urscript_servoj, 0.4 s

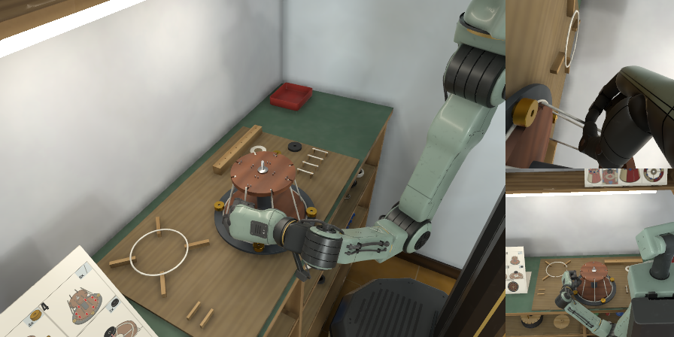R joints -66 11 112 -73 -85 -13, 489 309 105, 62 -69 -38, 78 60 18, 0, tips 22 46 128, 26 62 131, 8 54 76, -14 51 67. Torso joints 559. Base. Camera 105 840 779, 42 -65 -63, -86 -51 -5
servoj([-1.1466, 0.1949, 1.9610, -1.2779, -1.4883, -0.2335])
rq_move(255)
set_thumb([0.022, 0.046, 0.128])
set_index([0.026, 0.062, 0.131])
set_middle([0.008, 0.054, 0.076])
set_ring([-0.014, 0.051, 0.067])
set_torso([0.559])
set_base([0.000, 0.000, 0.0000])

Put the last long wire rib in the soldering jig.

servoj([-1.1385, 0.1743, 1.9684, -1.2745, -1.4779, -0.2224])
set_thumb([0.023, 0.051, 0.126])
set_index([0.026, 0.056, 0.128])
set_ring([-0.014, 0.052, 0.067])
set_base([0.000, 0.000, 0.0004])
